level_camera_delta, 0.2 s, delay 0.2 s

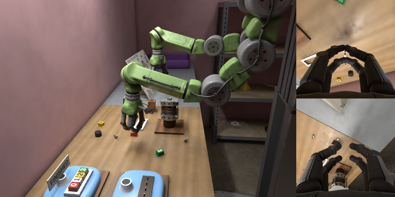R 46 389 1263, 0 100 0, 94 0 35, 19, tips 19 -17 146, 18 18 146, -18 18 147, -18 -18 147. L -84 476 841, -7 99 8, -63 2 -77, 0, tips 19 3 144, 18 -8 146, -18 -4 145, -18 4 145. Base. Camera 563, -1 37 93, 100 4 0

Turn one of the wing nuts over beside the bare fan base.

R500500500500500500501t500500500i500501500m500500500r500500500 L530479528501435499501t500462467i500552444m500550445r500451446 B500500500
